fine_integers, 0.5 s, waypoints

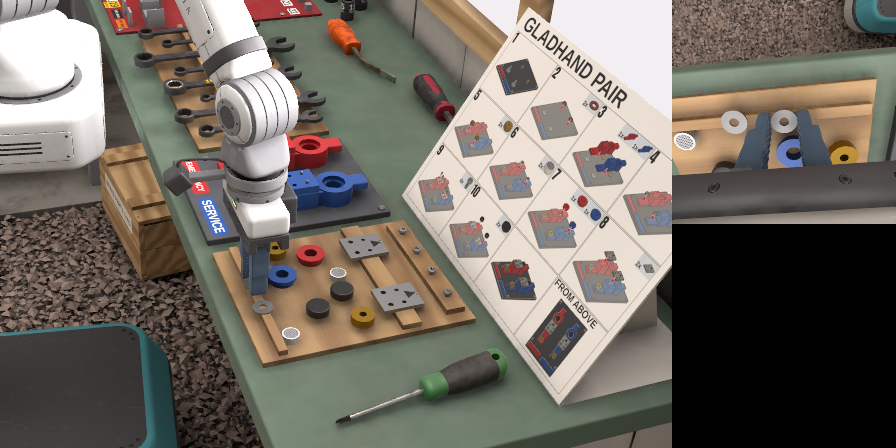R 334 -494 28, 0 -1 -100, -14 99 0, 23. Base. Camera 193 -1447 775, 20 80 -57, 98 -20 5
33445,-49410,2805,2240,-31298,79,2326,0,0,0

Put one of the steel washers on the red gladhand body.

33419,-47962,6489,2236,-31300,105,1883,19,0,0
